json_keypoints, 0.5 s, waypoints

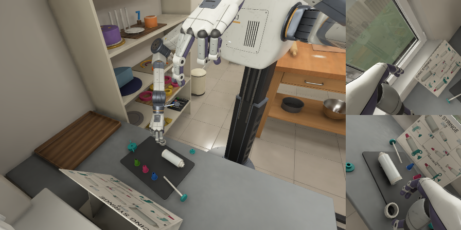R 479 -191 71, 0 0 -100, 76 66 0, 57, tips 15 10 124, 24 82 125, 6 82 125, -10 40 66, -21 39 59. L 584 169 629, 0 0 -100, -100 0 0, 96, tips 15 12 123, 24 -105 124, 6 -106 125, -10 -40 66, -21 -39 60. Camera 840 399 787, -47 -61 -64, -76 65 -6
{"right": {"points": [479.1, -191.6, 190.9, 449.9, -216.7, 70.9, 508.1, -166.2, 70.9], "thumb": [15.0, 10.1, 124.5], "index": [24.0, 82.1, 125.3], "middle": [6.0, 82.1, 125.4], "ring": [-10.1, 39.9, 66.3], "little": [-21.0, 38.7, 59.5]}, "left": {"points": [583.9, 169.4, 748.9, 525.9, 169.4, 628.9, 641.9, 169.4, 628.9], "thumb": [15.1, 12.3, 123.0], "index": [24.0, -105.5, 124.3], "middle": [5.9, -106.2, 125.3], "ring": [-10.0, -40.3, 66.4], "little": [-21.1, -39.3, 59.9]}}

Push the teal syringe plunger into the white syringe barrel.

{"right": {"points": [480.2, -192.2, 157.1, 452.9, -216.0, 36.9, 507.9, -167.5, 37.2], "thumb": [15.0, 12.7, 124.5], "index": [23.5, 81.3, 125.3], "middle": [6.1, 81.0, 124.9], "ring": [-10.3, 40.0, 66.7], "little": [-20.6, 38.7, 59.3]}, "left": {"points": [584.3, 169.4, 748.8, 526.2, 169.3, 628.8, 642.2, 169.6, 628.7], "thumb": [15.1, 12.0, 123.1], "index": [23.2, -105.6, 124.3], "middle": [5.5, -106.2, 125.3], "ring": [-10.3, -40.3, 66.8], "little": [-20.9, -39.4, 59.9]}}
